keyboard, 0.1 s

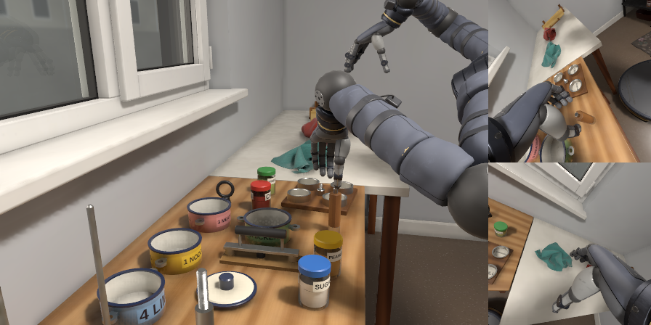R 358 81 1211, 0 100 0, -78 0 62, 96, tips 15 -12 123, 21 106 124, 4 106 125, -13 107 122, -28 104 102. L 191 281 819, 0 100 -1, -14 -1 -99, 50, tips 15 -14 124, 21 -79 125, 4 -79 125, -12 -80 122, -27 -82 109. Camera 413, -1 28 96, 100 3 0

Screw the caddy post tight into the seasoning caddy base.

L> f9
